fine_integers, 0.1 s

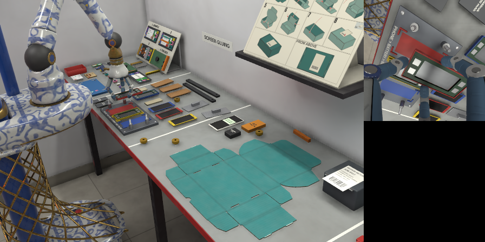R 382 81 88, 0 0 -100, 100 2 0, 64, tips 0 -39 147, 35 20 147, -35 20 146. Base. Camera -137 -1538 808, 40 79 -47, 87 -48 -7
38176,8091,8844,21941,22457,-62,6375,0,-3875,14654,3484,2032,14681,-3506,2035,14648,0,0,0

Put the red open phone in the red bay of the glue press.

34620,8057,6625,21969,22487,-154,4864,0,-3350,14571,2680,1678,14548,-2788,1654,14497,1,-9,-3
